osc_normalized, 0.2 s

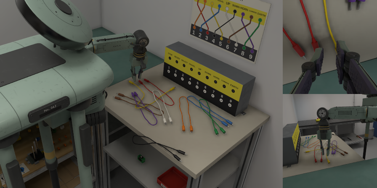R 717 255 60, 6 15 -99, -92 40 0, 21. Base. Camera -312 -833 997, 57 58 -58, 73 -68 3

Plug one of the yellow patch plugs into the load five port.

[0.182, -0.249, 0.063, -0.001, 0.000, -0.449, 0.65, 0.000, 0.000, 0.000]
